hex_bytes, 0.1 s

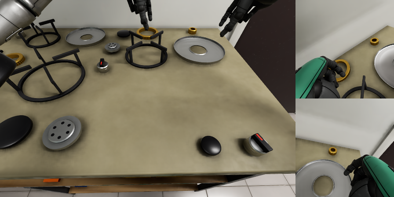R 246 179 446, -33 94 10, 28 0 96, 40, tips 15 9 125, 16 84 126, 6 44 74, -10 40 67, -21 39 60. L 3 178 487, 29 95 -6, -18 -1 -98, 40, tips 15 -9 124, 15 -84 125, 6 -44 74, -10 -40 66, -21 -39 60. Base. Camera 281, 1 77 63, 100 -1 0

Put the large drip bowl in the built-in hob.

7FB7FD80480080080095E80080080080080080080080080080080080080080080085878A8227E1829856947800800800800800800800800800800800800800800800800800800
